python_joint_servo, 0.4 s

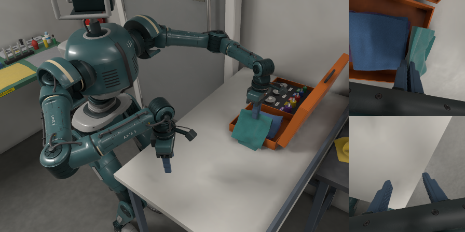R joints 78 40 -73 105 83 -100 32, 448 -158 165, 1 0 -100, 51 -86 0, 60. L joints 74 42 -73 73 83 -90 26, 555 269 105, -1 -11 -99, -6 -99 11, 3. Torso joints 372. Base. Camera 912 -644 879, -51 59 -62, 80 60 -9
right.servo_j([1.358, 0.696, -1.283, 1.833, 1.447, -1.752, 0.565])
right.gripper.move(0.060)
left.servo_j([1.291, 0.729, -1.277, 1.273, 1.444, -1.565, 0.446])
left.gripper.move(0.003)
torso.move(0.372)
base.move(0.000, 0.000, 0.000)

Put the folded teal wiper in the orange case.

left.servo_j([1.250, 0.764, -1.257, 1.210, 1.464, -1.527, 0.340])
left.gripper.move(0.005)
